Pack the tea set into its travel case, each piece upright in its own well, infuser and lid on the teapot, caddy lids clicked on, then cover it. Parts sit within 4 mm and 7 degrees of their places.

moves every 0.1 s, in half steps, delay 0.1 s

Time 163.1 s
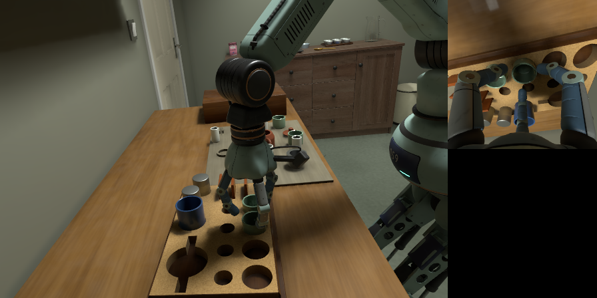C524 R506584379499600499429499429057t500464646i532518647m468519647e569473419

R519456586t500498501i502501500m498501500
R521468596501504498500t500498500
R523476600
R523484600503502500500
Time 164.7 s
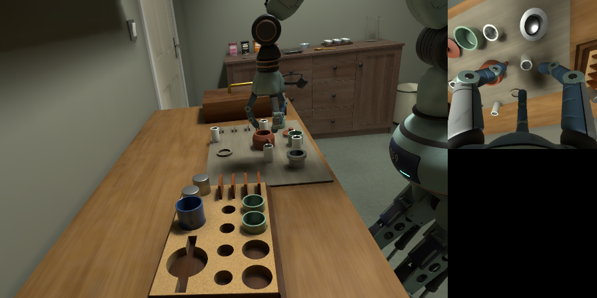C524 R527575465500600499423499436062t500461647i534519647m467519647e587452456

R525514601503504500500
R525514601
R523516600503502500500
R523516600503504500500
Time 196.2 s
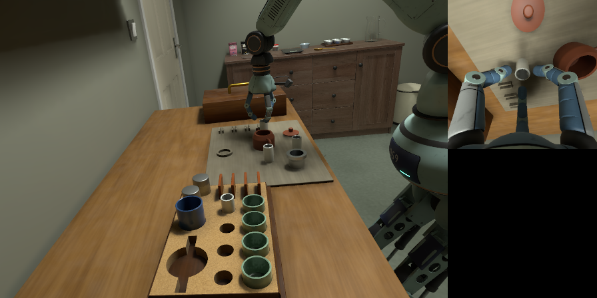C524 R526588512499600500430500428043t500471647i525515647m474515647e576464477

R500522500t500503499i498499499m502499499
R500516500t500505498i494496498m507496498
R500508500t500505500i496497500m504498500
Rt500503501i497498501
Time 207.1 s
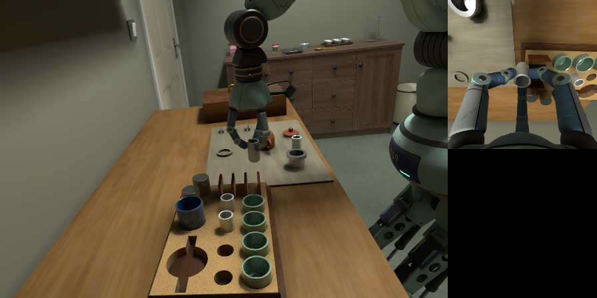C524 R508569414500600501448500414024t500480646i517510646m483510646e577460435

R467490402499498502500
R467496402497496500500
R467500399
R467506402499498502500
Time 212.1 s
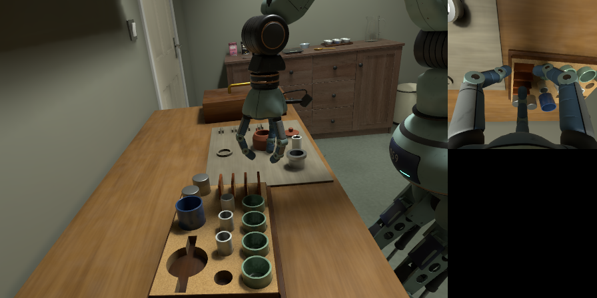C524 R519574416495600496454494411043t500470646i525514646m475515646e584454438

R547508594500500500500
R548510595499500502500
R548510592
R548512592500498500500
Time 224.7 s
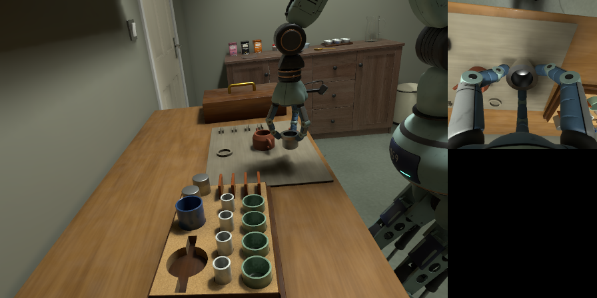C524 R536578457499600500457500410049t500467646i528516646m472516646e591449452

R456476583500486500500
R457488586500486500500
R459496583502488501500
R465504570503490500500
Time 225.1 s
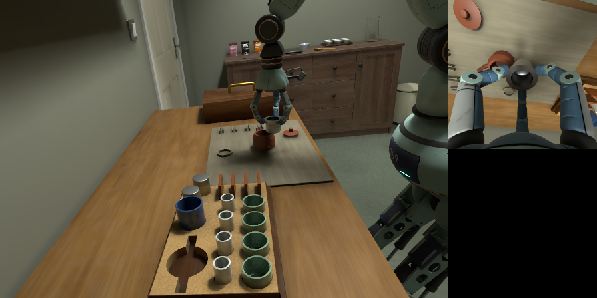C524 R527575475499600499466499406049t500467646i528516646m472516646e587452459

R473510553502492501500
R482516537502494501500
R490518521
R495512509
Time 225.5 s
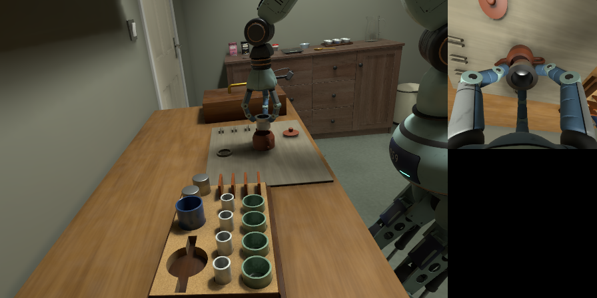C524 R523578484499600500471500404049t500467646i528516646m472516646e582456463

hold
hold
hold
R501504498
R500510497503500500500
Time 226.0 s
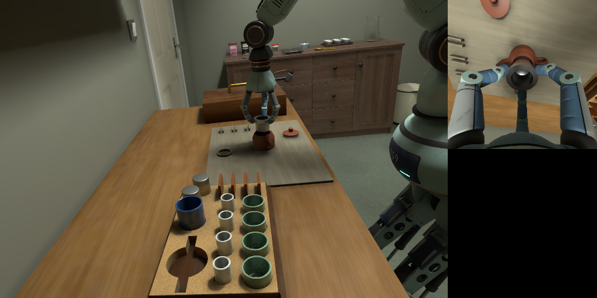C524 R522578484499600500470500404049t500467646i528516646m472516646e581456463

R500516497
R501522498
R502524501
R500522500
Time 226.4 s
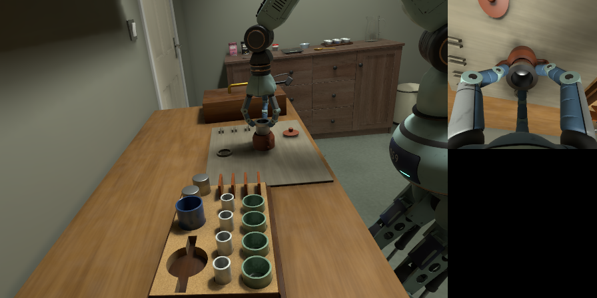C524 R523582484499600501470501404049t500467646i528516646m472516646e579458463

R500522500
R500524500
R500520500
R500514500
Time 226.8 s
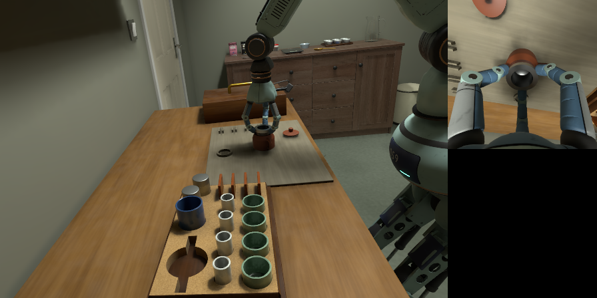C524 R523588484499600501470501404049t500467646i528516646m472516646e576460464

R500508500
hold
hold
R500502500t500505499i494497499m506497499
Rt500499500i499500500m501500500
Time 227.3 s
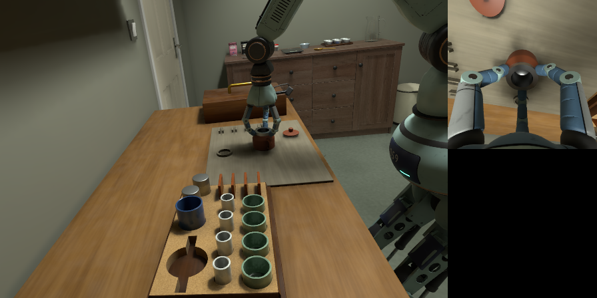C524 R523589484499600501470501404049t500467646i528516646m472516646e576461464

Rt500498500i502501500m498501500
Rt500496500i504502500m497502500
Rt500496500m497502500
hold
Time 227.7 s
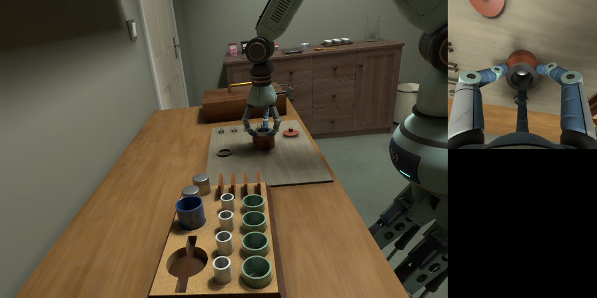C524 R523589484499600501470501404057t500463647i531518646m469518646e576461464

Ri502501500m498501500
Rm498501500
R500492500t500501500m499501500
R502480501
R511470509500504500500t500502500i497499500m503499500
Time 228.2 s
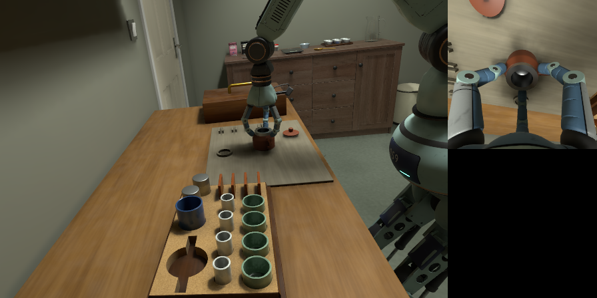C524 R523588484499600501470501404060t500462647i533519646m467519646e577460464

R524466518498514499500t500505499i493496499m507496499
R537468528498522499500t500505500i496498500m504498500
R544476534500526500500t500503499i497498499m503498499
R549488538500528500500t500503501i498499501m502498501
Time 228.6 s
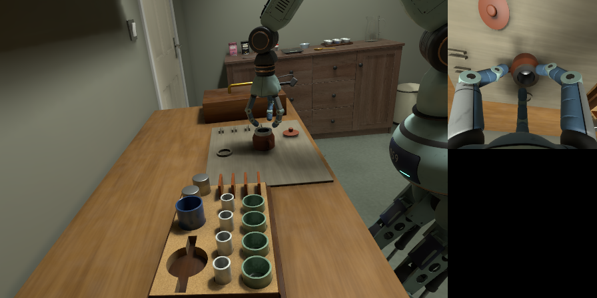C524 R529581489499600501460500409050t500466646i528516646m472517646e584455465

R552500538498530499500t500502500i497498500m503498500
R552510538498530499500t500505499i493496498m507496498
R550518540500530500500t500501500i499500500m501500500
R547528537501528498500t500504499i497498499m503498499
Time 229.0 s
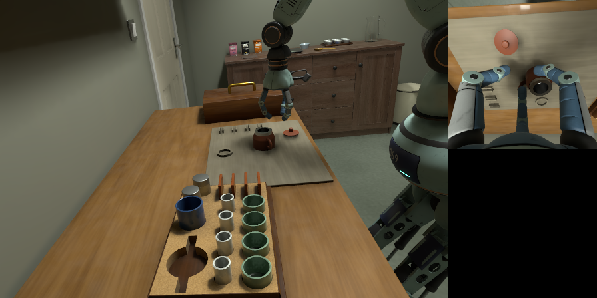C524 R540582497499600500440500420041t500470646i524514645m476514645e588453468

R541536532500524497500t500503501i498499502m501499502
R530538523500518500500i498498501m502499501
R517534514500510500500t500503501i497498501m503499501
R509524505t500505500i496498500m504498500
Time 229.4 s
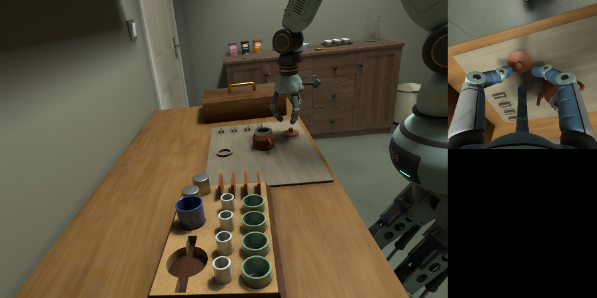C524 R548589503499600500428500431037t500473647i522513647m477513647e586456473

Rt500502499i497498499m503498499
Rt500506498i493496497m507496497
Rt500502499i497498499m502498499
Rt500505499i494497498m506497498
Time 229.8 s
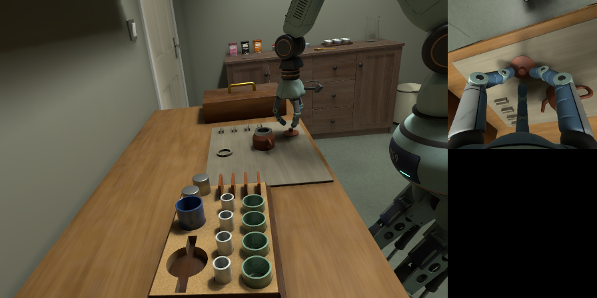C524 R548591503500600500427500431025t500478645i517510645m483510645e585456474

R500506500t500507498i492495497m508495497
R500514500t500499501i501500501m499501501
R499520502t500496502i506503503m495503503
R499520502m493504503
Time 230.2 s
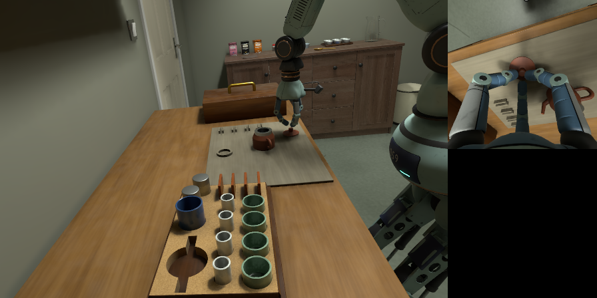C524 R548593503500600500427500431017t500482645i513507644m486508644e583458475

R500518500t500509501i498499501m506496501
R500512500i496498500
R500508500t500506500i495498500m504498500
Rt500504500i495498500m504498500
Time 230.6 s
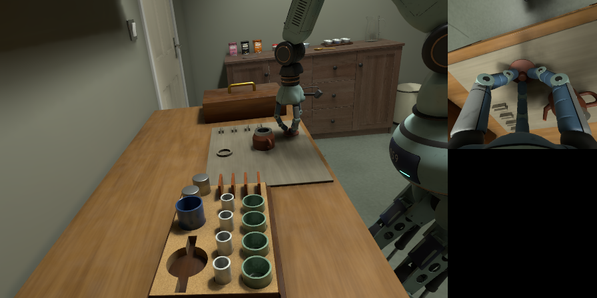C524 R548597504500600500427500431013t500487647i515508647m488507647e582459476

Rt500503499i497499499m503498499
Rt500506497i494496496m508496496
Rt500509495i490494494m511494493
R498494499t500506497i493495496m508495496
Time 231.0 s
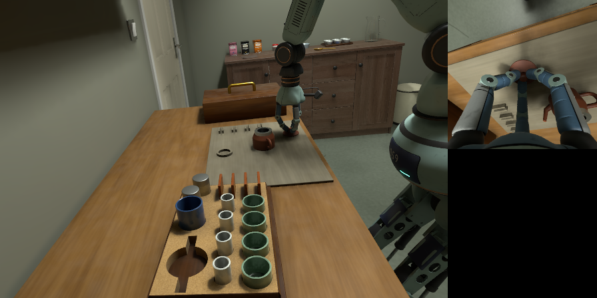C524 R548597504500600500427500431011t500488646i514508646m489506646e581460476

R498480499
R494460495
R485442487
R468434476
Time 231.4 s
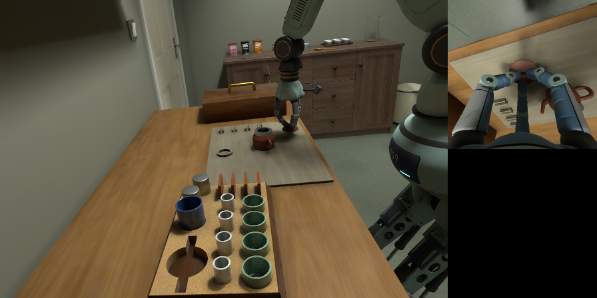C524 R546589502500600500427500431011t500488647i514507646m489506647e586455472

R450436463
R435446453
R424460447t500507497i491495496m509495495
R427476447t500508496i490495495m510494494
